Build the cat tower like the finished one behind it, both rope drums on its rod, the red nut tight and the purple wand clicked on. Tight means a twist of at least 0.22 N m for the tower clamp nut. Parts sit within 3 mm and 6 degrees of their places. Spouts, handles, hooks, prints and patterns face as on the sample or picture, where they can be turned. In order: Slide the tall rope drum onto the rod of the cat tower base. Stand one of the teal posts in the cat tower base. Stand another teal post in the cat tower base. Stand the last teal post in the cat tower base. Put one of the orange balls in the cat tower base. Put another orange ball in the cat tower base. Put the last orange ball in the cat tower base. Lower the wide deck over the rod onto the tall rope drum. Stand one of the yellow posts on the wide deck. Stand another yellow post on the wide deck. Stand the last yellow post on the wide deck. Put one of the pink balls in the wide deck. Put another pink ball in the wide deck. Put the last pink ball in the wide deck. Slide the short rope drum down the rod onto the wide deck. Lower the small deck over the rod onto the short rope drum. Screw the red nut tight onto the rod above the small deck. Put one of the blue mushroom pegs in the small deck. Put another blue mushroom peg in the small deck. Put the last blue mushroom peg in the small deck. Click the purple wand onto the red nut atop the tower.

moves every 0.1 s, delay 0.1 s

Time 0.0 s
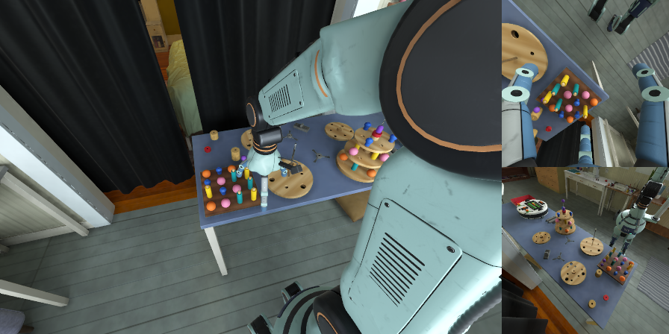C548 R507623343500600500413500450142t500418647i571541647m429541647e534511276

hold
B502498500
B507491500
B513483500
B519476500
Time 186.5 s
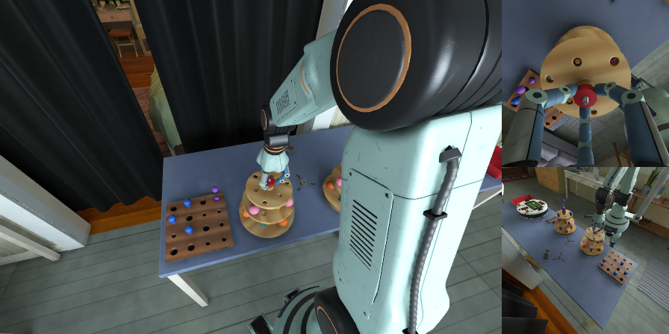C548 R515636356499600501546502411029t500478646i519512646m480511646e531516291

Rt500509496i489493495m512492494
Rt500503499i496498499m504497499
Rt500499500i501501500m499500500
Rt500497500i503502500m497501500
Rt500495500i504502500m496502500
R500500500t500493500i506503500m495503500
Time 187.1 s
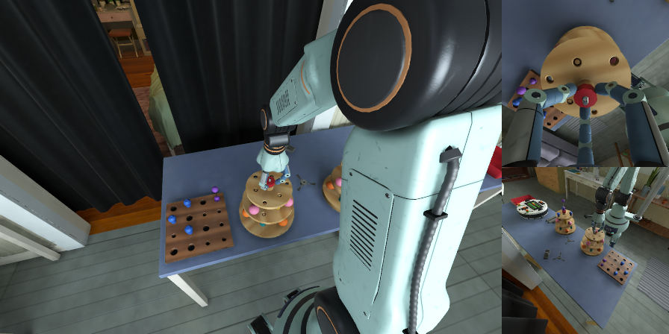C548 R515636356499600501546502411034t500476646i521513646m477512647e531516291

Ri504502500m496503500
Rm498502500
R500500500500496500500i501500500
R500500500500477500500
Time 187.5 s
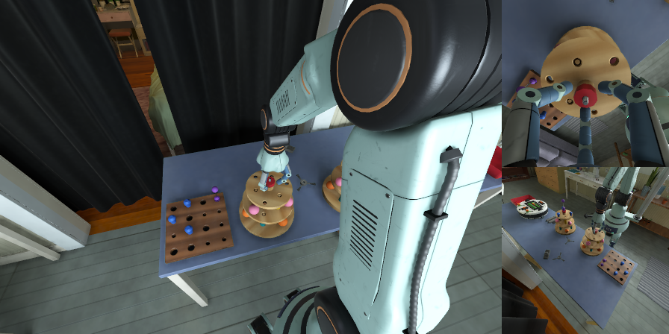C548 R515635356499600501546502411044t500470646i526516647m473515647e531516291

R500500500500457500500
R500500500500448499500
R500500500501446499500t500500501
R500500500501446500500
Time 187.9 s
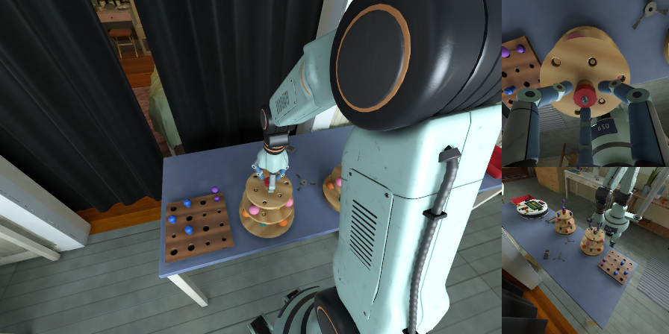C548 R515635356499600501590501456045t500470646i526515647m473515647e531516291

R500500500500446500500
R500500500500446500500
R500500500501445500500
R500500500501445500500
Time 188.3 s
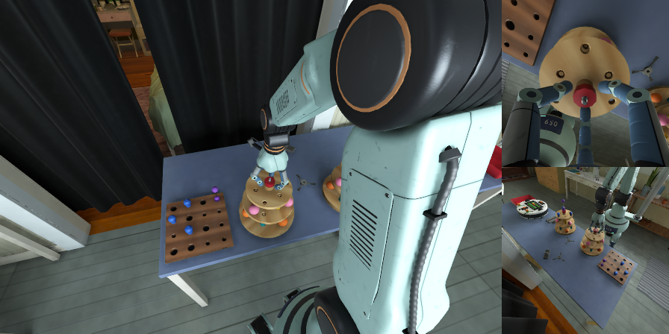C548 R515636356499600501593501537045t500470647i526515647m473515647e531516291

R500500500500446500500
R500500500500446500500
R500500500501446500500
R501500500501446500500
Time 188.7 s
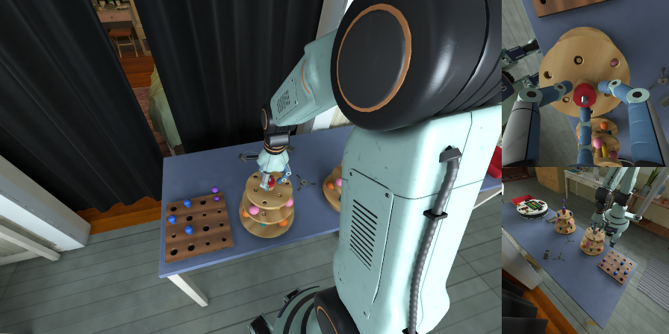C548 R515636356498600501536500593045t500470647i526515647m473515647e531516291

R501500500501446500500
R500500500501446499500
R500500500500446499500
R500500500500446500500
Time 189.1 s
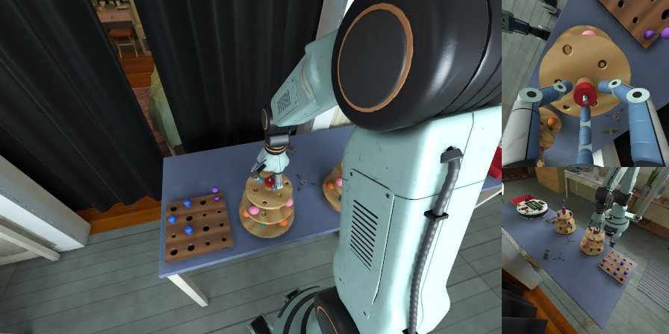C548 R515635356498600501455498590045t500470647i526515647m473515647e531516291

R500500500501446500500
R500500500501446500500
R500500500501445499500
R500500500501446499500
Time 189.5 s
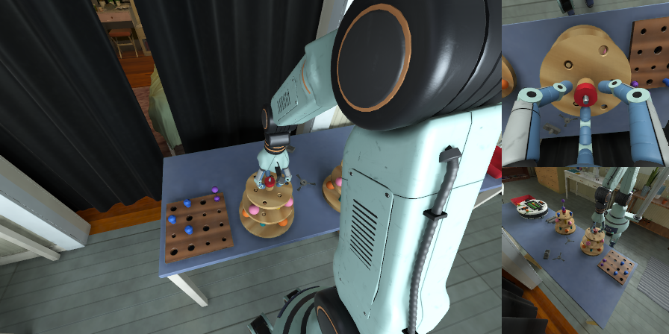C548 R515635356498600501404498528045t500470647i526515647m473515647e531516291

R499500500500446500500
R500500500500447500500
R500500500501447500500
R500500500501445500500
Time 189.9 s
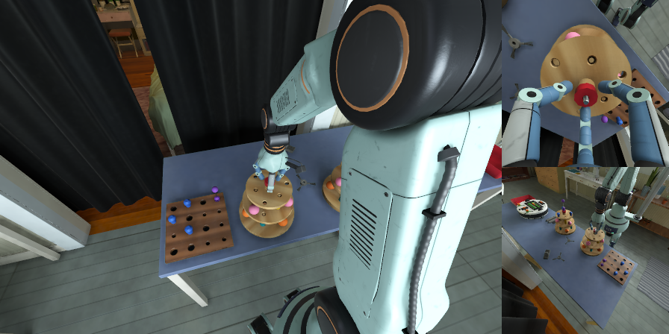C548 R515636356498600500414499449045t500470647i526515647m473515647e531516291

R500500500501446499500
R500500500501446499500
R500500500500450500500
R500500500500469500500
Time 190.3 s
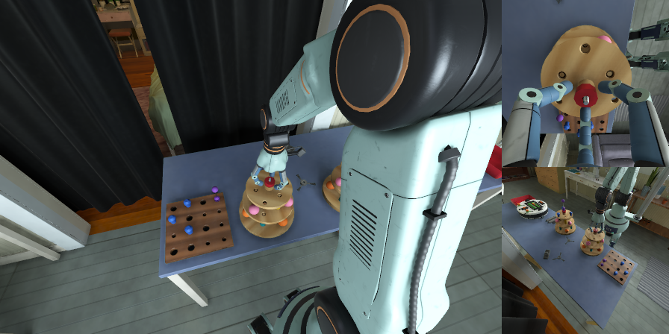C548 R515635356499600501479501402045t500470647i526515647m473515647e531516291

hold
R500500500500498500500
Rt500506500i496497500m504497500
hold
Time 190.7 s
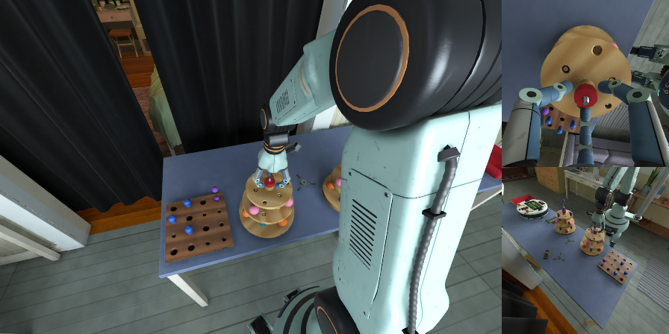C548 R515636356499600501498500400044t500470647i526515647m473515647e531516291

Rt500506500m505497500
Rt500506500i496498500m505498500
Rt500506500i496498500m505498500
Rt500501500i496498500m505497500
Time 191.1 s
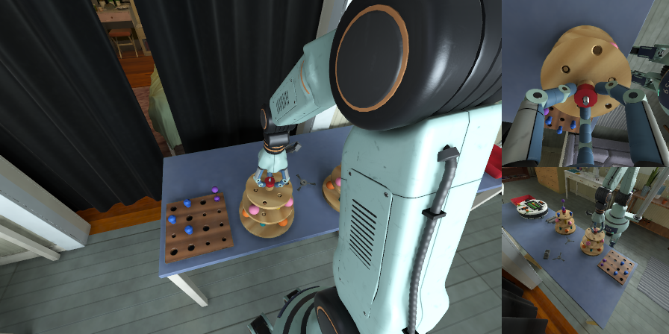C548 R515636356499600501497501400032t500477647i521512647m479512647e531516291

Rt500503499i498499499m502499499
Rt500508497i493496497m508495496
Rt500513494i487493493m514492492
Rt500516493i483491492m517490491
R500500499500504500500t500515493i484491492
R500499499500523500500
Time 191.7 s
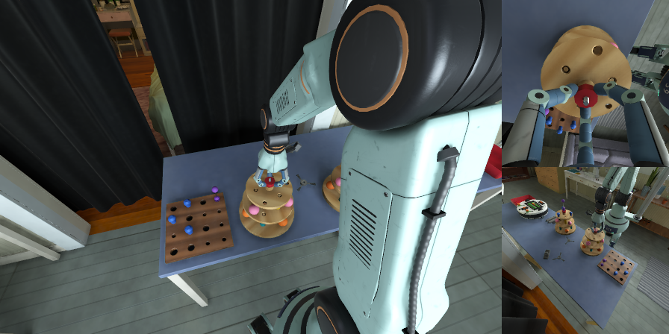C548 R515636356499600501497500400028t500479647i520511646m480512646e531516291

R500500499500543500500
R500500500499553500500
R500499500499555501500
R499499500500554500500
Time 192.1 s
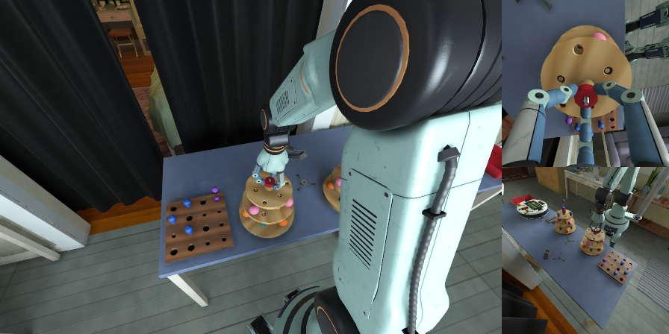C548 R515636356499600500446500416028t500479647i520510646m481512646e531516291

R499500500500554500500
R499500500499554501500t500514494i483493492m515489492
R499499500499555501500
R499500501499555500500
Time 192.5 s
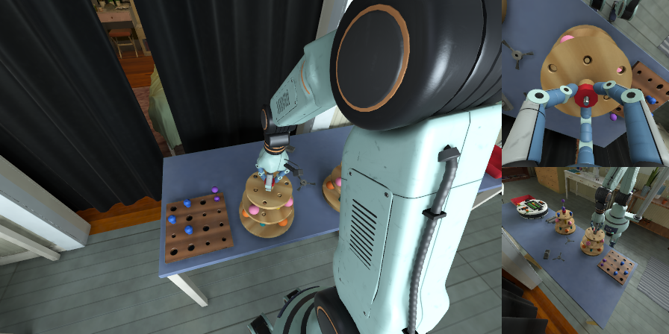C548 R515636356498600501401498483028t500479647i520510646m481512646e531516291

R499500501500555500500
R499499501500555500500
R499500501499554501500
R499500502499554501500
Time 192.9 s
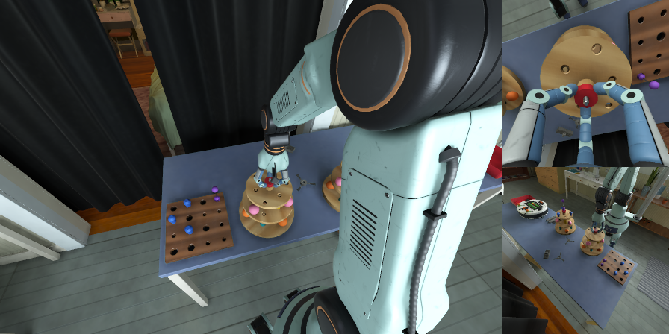C548 R515636355499600501421498562028t500479647i520510646m481512646e531516291

R500499502500554500500i483494492m515488492
R500500502500554500500
R500500502500555500500
R500499502500555500500
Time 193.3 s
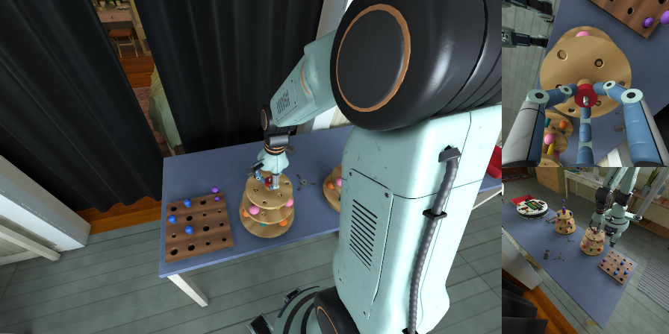C548 R515636355498600501491499600028t500479647i520510646m480511646e531516291

R500500502500555501500
R501500502500555501500
R501500501500555500500
R501500501500554500500
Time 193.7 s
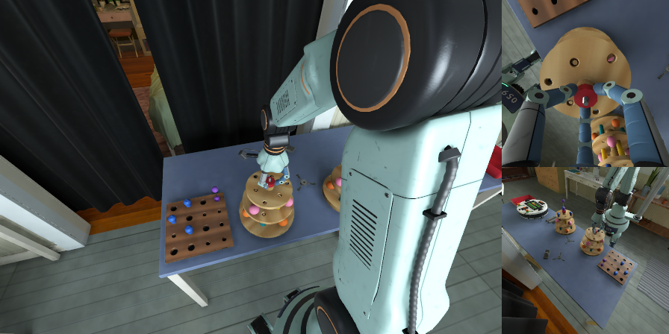C548 R515636355498600501568501573028t500478647i520510646m480511646e531516291

R501500501500554500500
R501500501500554500500
R501500501500554500500
R501500500499554500500
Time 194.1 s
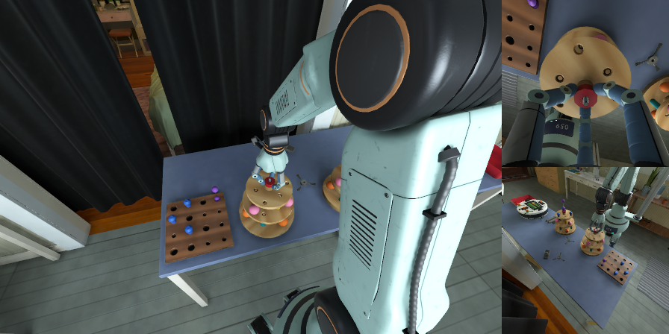C548 R515636356499600501600501500028t500479647i520510646m480511646e531516291

R501500500499554501500
R501500500500555500500
R501500500500550500500
R501500500500532500500
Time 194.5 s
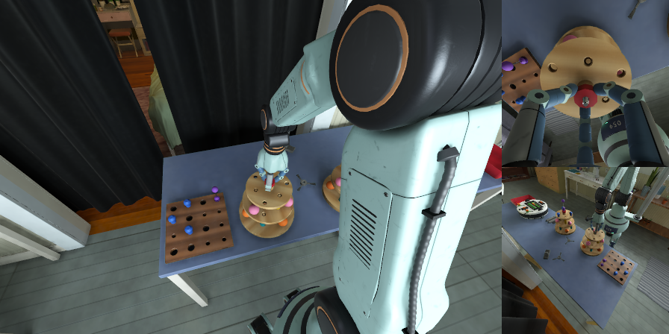C548 R515636356499600501568502426028t500479647i519511646m480511646e531516291

hold
hold
hold
Rt500507497i492497497m508494496
Rt500501500i500499500m501500500
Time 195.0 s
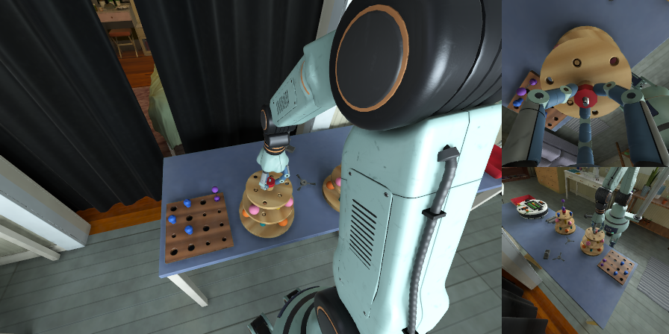C548 R515636356499600501545502411029t500478647i519511646m479511646e531516291

Rt500498500i502501500m498501500
Rt500496500i504502500m497502500
Rt500491499i507504500m494504500
Ri506504500m494504500
Rt500495500i503502501m497502500
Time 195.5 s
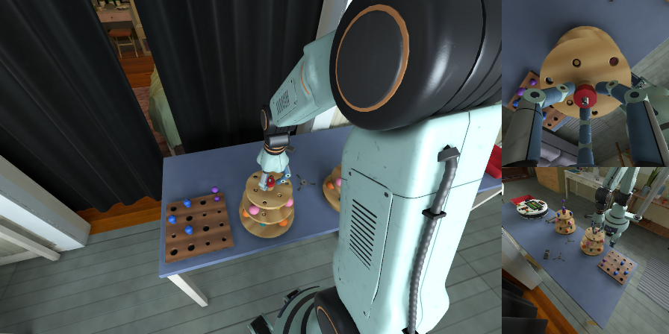C548 R515636356499600501545502411040t500472647i524513646m475514647e531516291

Rt500499500
R499500500500488500500m501500500
R499500500500466500500t500501500
R500500500500451500500
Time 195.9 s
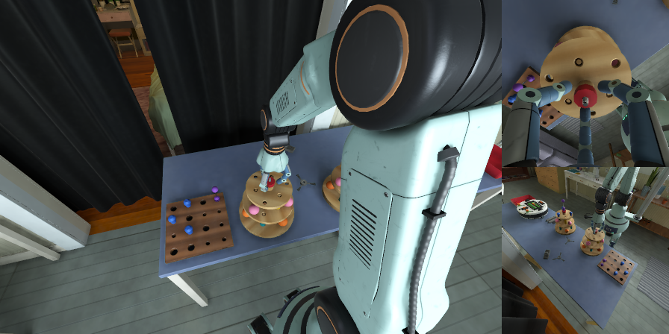C548 R515636356499600501557502418045t500469647i526515647m473515647e531516291

R500500500501447500500i500501500
R500500500501446500500
R500499500501445500500
R500500500501445500500
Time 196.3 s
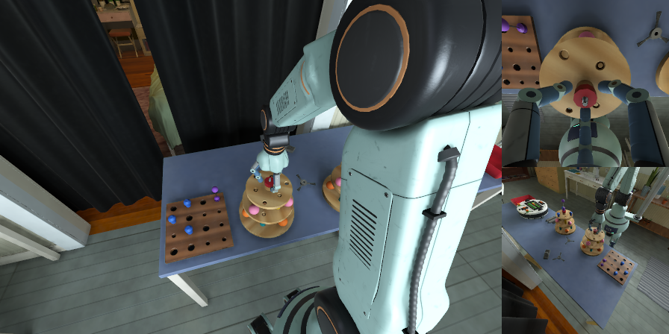C548 R515636356498600501599502485045t500470647i526515647m473515647e531516291

R500500500501446500500
R501500500500446499500
R501500500500445499500
R500500500501445500500
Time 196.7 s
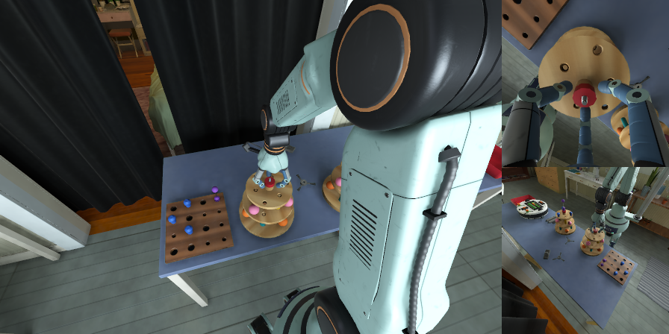C548 R515636356499600501578500562045t500470647i526516647m473515647e531516291

R500500500501446500500
R500500500500446500500
R500500500500445500500
R500500500501445500500
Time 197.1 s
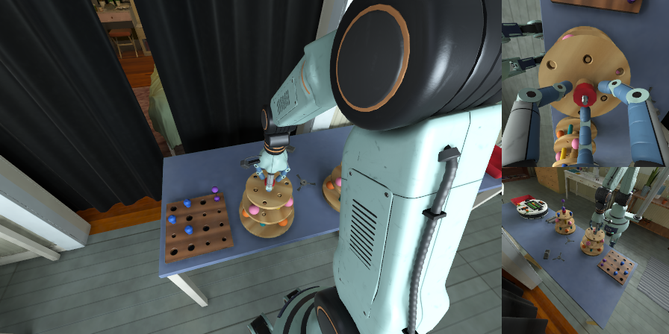C548 R515636356498600501507499600045t500470647i526516647m473515647e531516291

R500500500501446500500
R500500500501445499500
R500500500501446499500
R500500500500446500500
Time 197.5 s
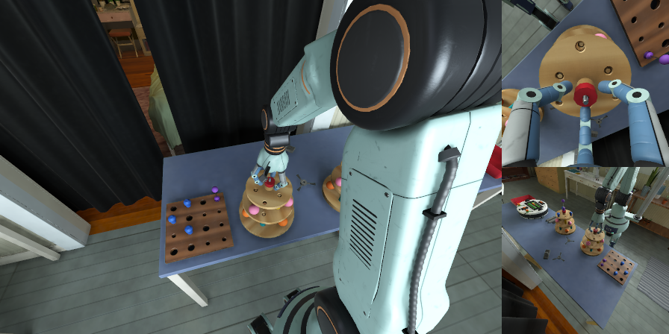C548 R515636356498600501431498572045t500470647i526516647m473515647e531516291

R500500500500446500500
R500500500501445500500
R500500500501446500500
R500500500501446499500
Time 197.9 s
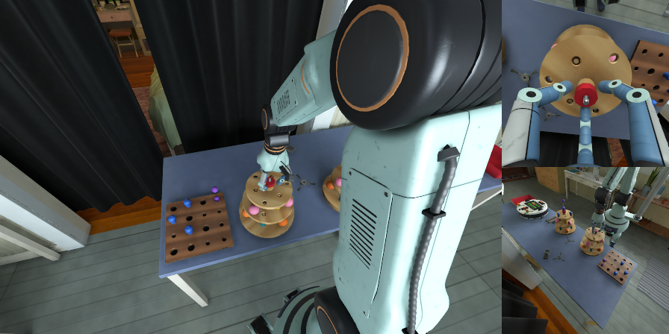C548 R515636356498600501400498498045t500470647i526516647m473515647e531516291

R500500500501446499500
R500500500501445500500
R500500500500446500500
R500500500500446499500
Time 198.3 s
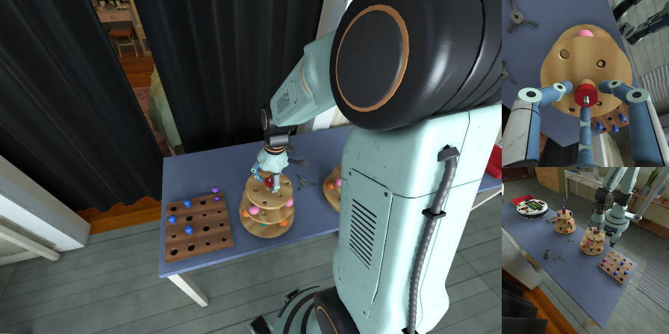C548 R515636356498600501434499425045t500470647i526516647m473515647e531516291

R500500500501446500500
R500500500501458500500
R500500500500481500500
R499500500500495500500
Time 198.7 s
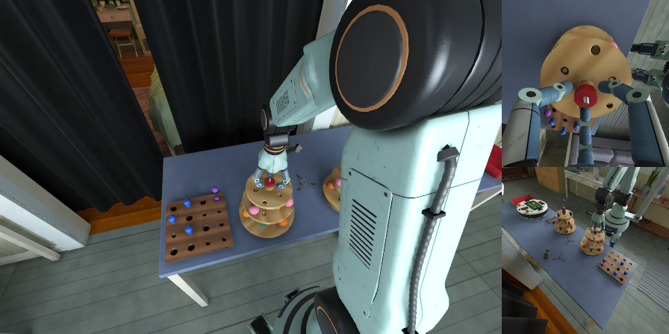C548 R515636356499600501495501400045t500470647i526516647m473515647e531516291

R500500500
Rt500505500i495497500m504497500
hold
Rt500505500i495497500m505497500
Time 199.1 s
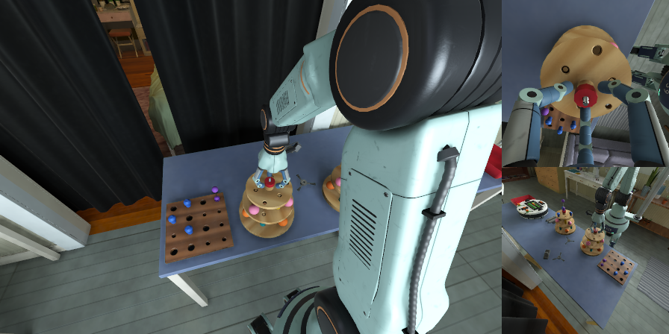C548 R515636356499600501497501400041t500472647i524514647m475514647e531516291

Rt500505500i495497500m505498500
Rt500505500i495497500m505498500
Rt500505500i495497500m501500500
Rt500502499i496497498m504498498
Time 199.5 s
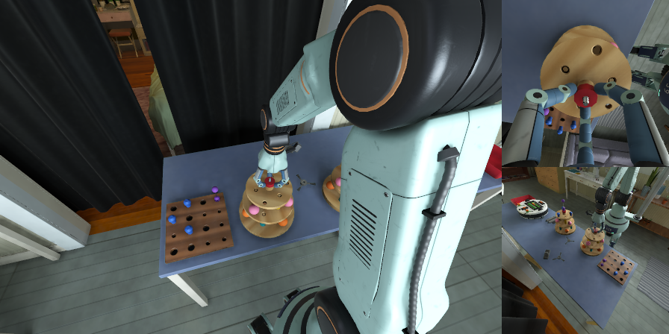C548 R515636356499600501497501400031t500477647i520512648m478512647e531516291

Rt500507497i490494495m511494495
Rt500509496i487492493m514492494
Rt500509496
R500500500500512500500
R500500500500534500500m513494495
R500500500499550500500
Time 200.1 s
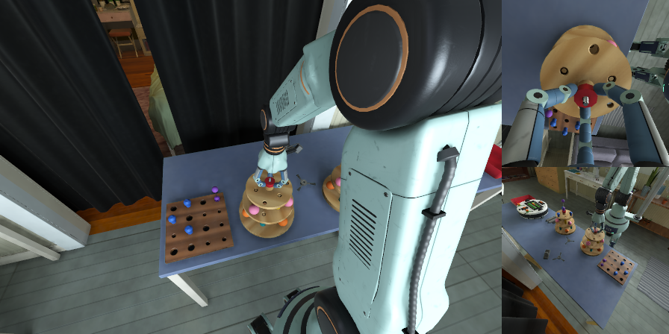C548 R515636356499600501482501402029t500478646i519511647m480512647e531516291

R500500500499554500500t500509496i486493493m513493494
R500500500500554500500t500511495i484493492m514492493
R500500500500555500500t500512495i482492491m515490492
R500500500499554501500i481491491m516490492
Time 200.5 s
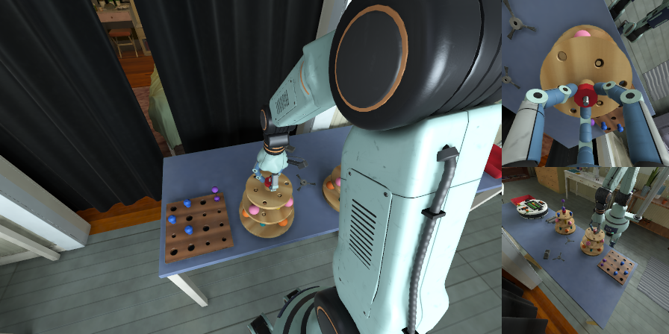C548 R515636356499600501416500446029t500478646i520511647m480512646e531516291

R500500500499554501500
R500500501499554500500
R500500501499554500500
R500500500500555500500
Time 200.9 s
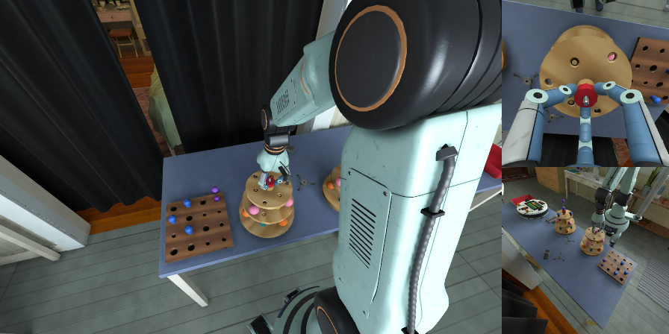C548 R515636356498600500403498524028t500478646i520511647m480511646e531516291

R500500500500555500500
R500500501499555501500
R500500501499555501500
R500500501500554500500
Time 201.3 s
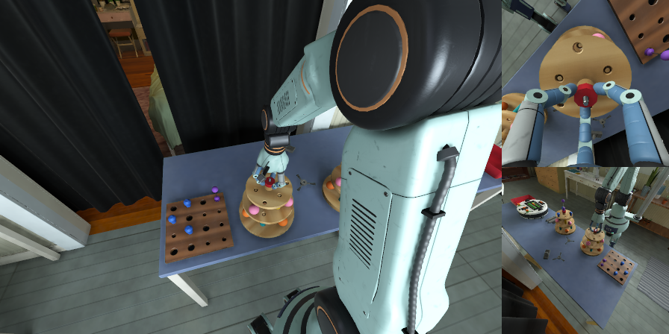C548 R515636356498600501453499588028t500478646i520510647m480511646e531516291

R500500501500555500500
R500500501499555500500
R500500501499555500500
R500500501500554500500i481493491m515491493
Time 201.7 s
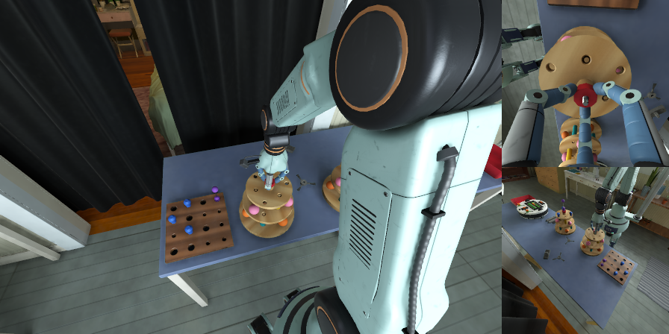C548 R515636356498600501533500594028t500478646i520510647m480511646e531516291

R500500501500554501500
R500500501500554501500
R500500501500554500500
R500500501499555500500
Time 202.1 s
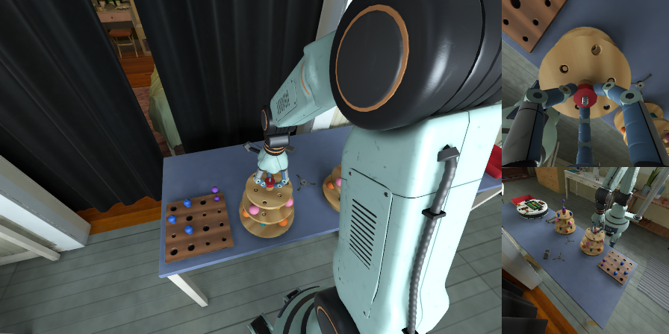C548 R515636356498600501591501540028t500478646i519511647m480510646e531516291

R500500501499555500500
R501500500500555500500
R500500500500555500500
R500500500500555500500
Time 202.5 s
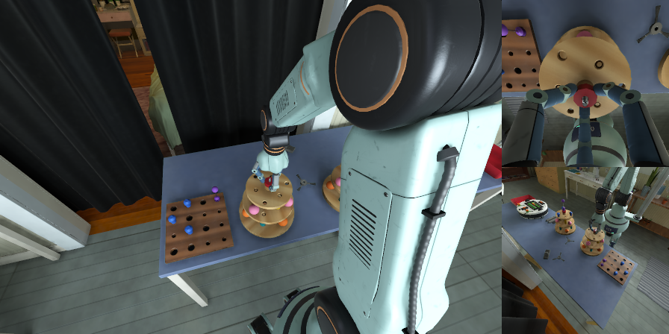C548 R515636356499600501591502459028t500478646i519511647m479510647e531516291

R500500500499554500500
R500500500500542500500
R500500500500521500500
Rt500513494i483491491m517492492
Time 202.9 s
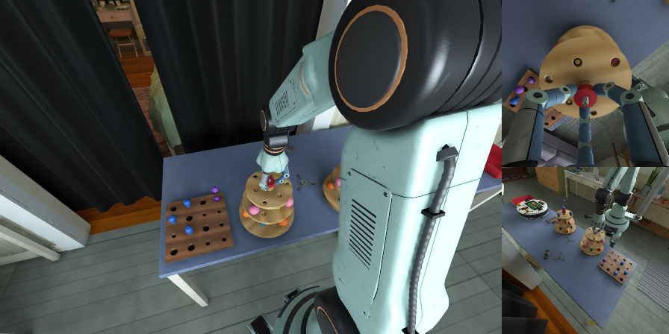C548 R515636356499600501545501411028t500478646i519511647m479511647e531516291

Rt500511495i485493492m514494493
Rt500509496i487494494m512495495
Rt500504498i493497497m506497498
Rt500500501i499500500m500499500
Rt500498500i502501500m498501500
Rt500496500i503502500m497502500
Rt500493500i507504500m494504500
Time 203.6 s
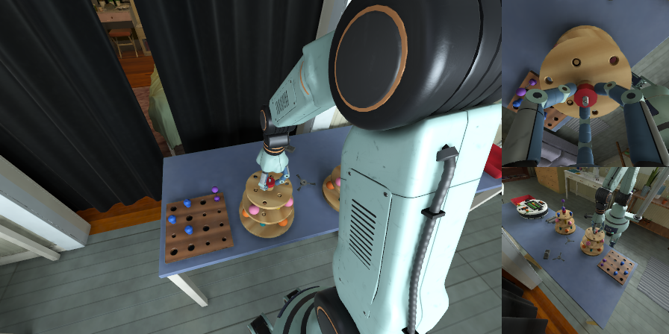C548 R515636356499600501544501410033t500476647i521512647m478512647e531516291

Rt500493500
Rt500496500i504502500m497502500
Rm500501500
R500500500500488500500
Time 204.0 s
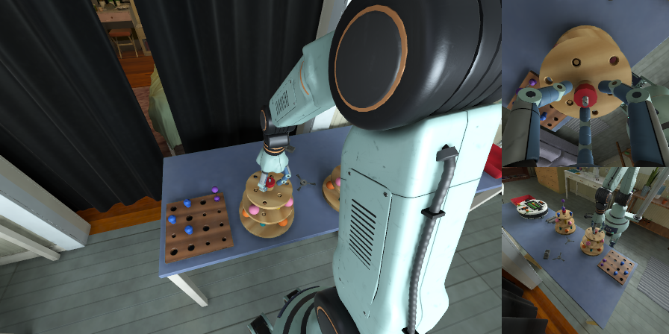C548 R515636356499600501544501410045t500469647i526515647m473515647e531516291

R500500500500466500500
R500500500501451500500
R500500501501446500500
R500500500501446500500
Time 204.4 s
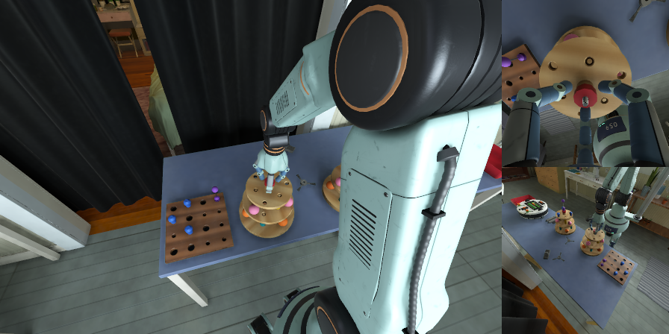C548 R515636356499600501584502446045t500469647i526515647m474515647e531516291

R500500500500446500500
R501500500500446500500
R501500500501446500500
R500500500501446500500
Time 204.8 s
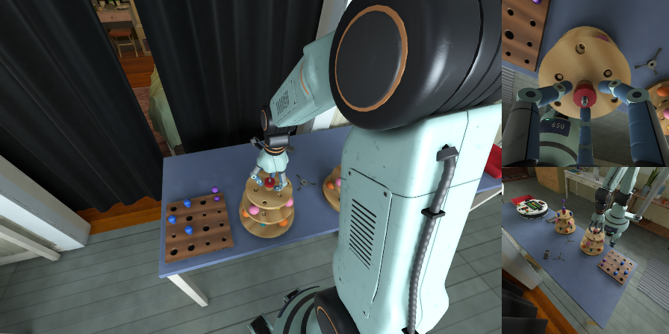C548 R515636356498600501597501526045t500469647i526515647m474515647e531516291

R500500500501446500500
R500500500501446500500
R500500500500446499500
R500500500500446499500
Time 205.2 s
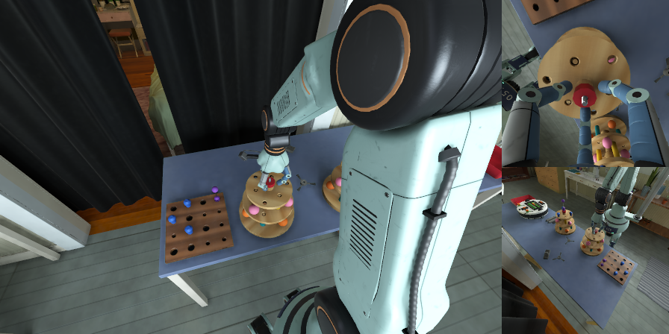C548 R515636356498600502547500588045t500469647i526515647m474515647e531516291

R500500500501445500500
R500500500501445500500
R500500500500445500500
R500500500500446500500
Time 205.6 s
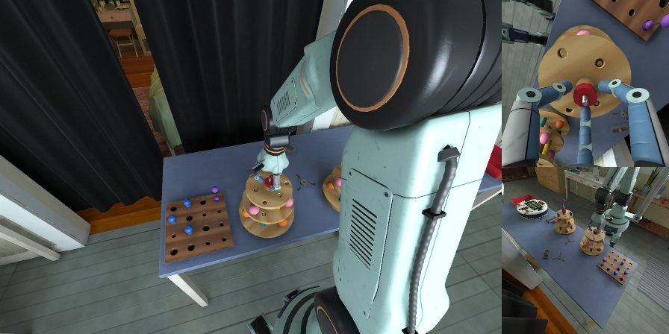C548 R515636356498600501467498594045t500469647i526515647m474515647e531516291

R500500500501446500500
R500500500501446500500
R500500500501446499500
R500500500501445499500
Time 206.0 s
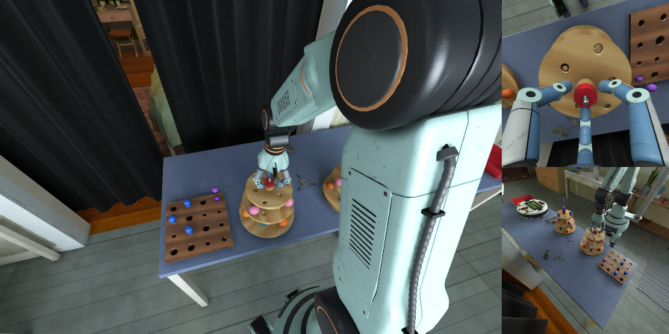C548 R515636356498600501408498540045t500469647i526515647m474515647e531516291

R500500500501445500500
R500500500500446500500
R500500500500446499500
R500500500501446500500
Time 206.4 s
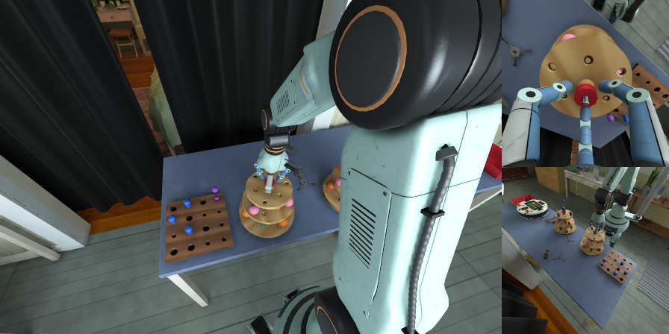C548 R515636356498600500409499459045t500469647i526515647m474515647e531516291

R500500500501445500500
R500500500501458500500
R500500500500480500500
R500500500500495500500
